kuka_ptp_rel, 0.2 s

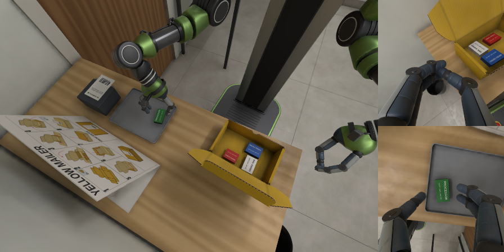R joints 16 15 83 39 -109 59, 565 -282 74, 21 3 -98, 32 -95 4, 60, tips 0 -39 146, 12 38 147, -12 38 147. L joints 32 -11 110 50 -102 9, 492 278 134, 80 -22 -56, -47 -81 -35, 0, tips 0 -3 141, 12 1 144, -12 1 144. Torso joints 718. Base. Camera 768 25 670, -32 -25 -91, -53 84 -5

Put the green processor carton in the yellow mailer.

R: PTP_REL {A1 0.15, A2 -0.04, A3 -0.29, A4 -0.10, A5 0.16, A6 -0.34}
R: GRIP(60.4)
L: PTP_REL {A1 -0.01, A2 0.04, A3 -0.06, A4 0.00, A5 0.00, A6 0.01}
L: GRIP(0.3)
